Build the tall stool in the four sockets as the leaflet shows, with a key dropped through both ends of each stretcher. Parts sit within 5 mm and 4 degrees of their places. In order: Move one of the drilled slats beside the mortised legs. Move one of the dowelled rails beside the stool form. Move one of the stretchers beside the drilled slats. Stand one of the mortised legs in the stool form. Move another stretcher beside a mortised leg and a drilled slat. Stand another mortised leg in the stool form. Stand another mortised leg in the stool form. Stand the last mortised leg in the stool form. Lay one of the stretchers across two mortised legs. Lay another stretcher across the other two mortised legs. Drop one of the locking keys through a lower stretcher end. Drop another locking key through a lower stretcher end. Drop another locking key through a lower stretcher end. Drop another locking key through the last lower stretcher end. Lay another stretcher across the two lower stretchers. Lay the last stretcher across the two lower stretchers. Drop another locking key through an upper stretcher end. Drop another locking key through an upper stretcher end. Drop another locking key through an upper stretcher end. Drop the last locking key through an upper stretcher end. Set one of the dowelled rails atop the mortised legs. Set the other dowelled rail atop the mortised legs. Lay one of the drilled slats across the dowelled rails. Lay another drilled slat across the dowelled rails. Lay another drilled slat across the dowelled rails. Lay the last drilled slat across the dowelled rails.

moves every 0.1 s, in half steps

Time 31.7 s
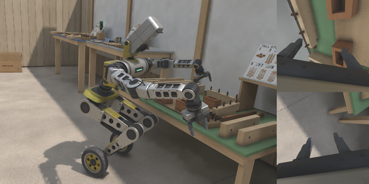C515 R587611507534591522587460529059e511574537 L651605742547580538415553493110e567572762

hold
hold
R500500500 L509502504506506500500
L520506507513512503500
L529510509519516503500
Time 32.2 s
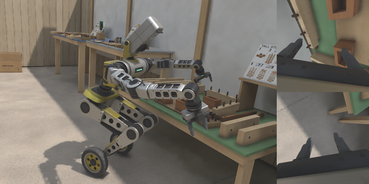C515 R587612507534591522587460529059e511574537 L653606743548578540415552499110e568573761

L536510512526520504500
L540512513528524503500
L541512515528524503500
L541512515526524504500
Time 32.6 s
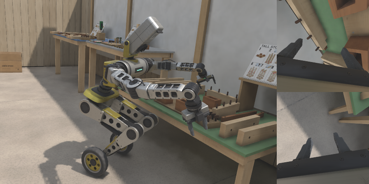C515 R587612507534591522587460529059e511574537 L662609745552572546415547523110e572576758

L540512513526524504500
L540512513528522503500
L540512511528522503500
L540510511528524503500
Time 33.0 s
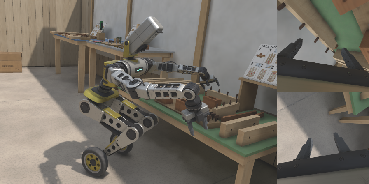C515 R587612507534591522587460529059e511574537 L670611748558564550419538546110e575578755

L540510513526524504500
L542510512526524504500
L542512510528524503500
L540512511528524503500
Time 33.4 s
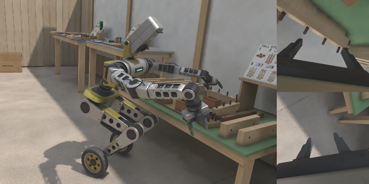C515 R587612507534591522587460529059e511574537 L679614751566556551429524566110e577581752

L540512511526524504500
L540510511526522504500
L539510509525522502500
L533510508521520503500
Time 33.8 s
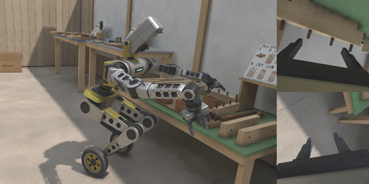C515 R587612507534591522587460529059e511574537 L687616753572549550439509579110e580583748

L524508506517514502500
L513502503508508500500
hold
L500500500500500500500
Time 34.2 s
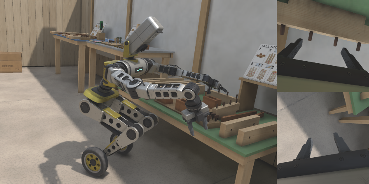C515 R587612507534591522587460529059e511574537 L691617754576545547447500585110e581584747

hold
L502502501
L516512513
L531522523
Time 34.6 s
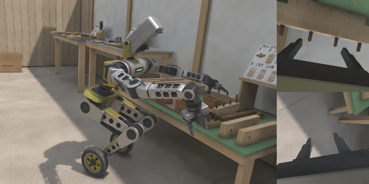C515 R587612507534591522587460529059e511574537 L693618755575545548446500584110e582584745

L537524526
L537520524
L530518519
L522514513
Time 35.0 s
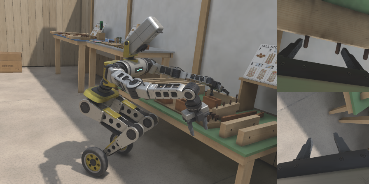C515 R587612507534591521587460529059e511574537 L700623760575545548446500584110e588587736

L515508509
L510504506
L505504505
hold
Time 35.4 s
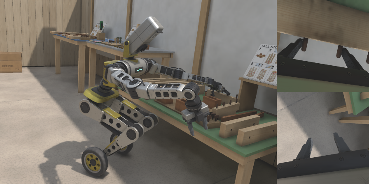C515 R587612507534591522587460529059e511574537 L703624762575545548446500584110e590587730

hold
hold
L500498500500500500460
L500498500500500500460
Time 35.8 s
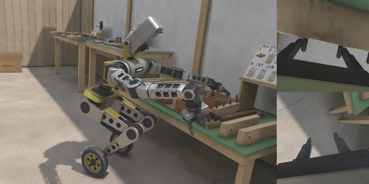C515 R587612507534591522587460529059e511574537 L703624762575545548446500584108e590587730

L500500500500500500460
L500500500500500500490
L500498500500500500490
L500488500500500500490
L498474500
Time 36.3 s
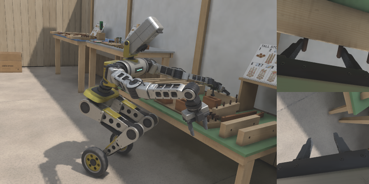C515 R587612507534591522587461529059e511574537 L703624762575545548446500584103e590587730

L500454500
L500444500
L500440498
L500442500
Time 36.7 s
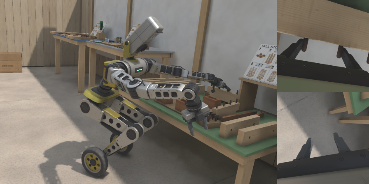C515 R587612507534591522587460529059e511574537 L702614761575546548446500584103e589583735

L502464500
L500486500
L500498500
hold
